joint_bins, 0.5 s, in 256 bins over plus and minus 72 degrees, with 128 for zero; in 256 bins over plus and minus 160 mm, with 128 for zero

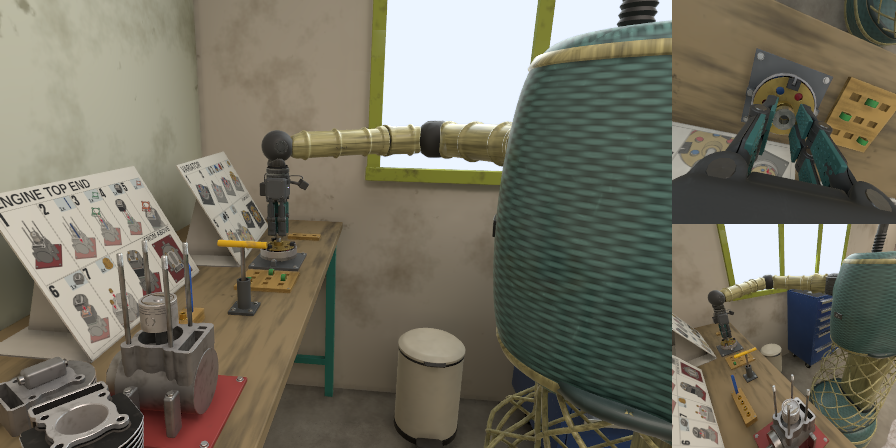R joints 89 51 88 95 90 87 -155, 795 -289 102, -1 1 -100, -34 94 1, 27. Torso joints 596. Base. Camera 164 753 422, 39 -89 -24, -92 -40 2

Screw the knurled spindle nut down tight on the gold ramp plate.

127 128 127 128 128 127 128 39 128 128 128 128
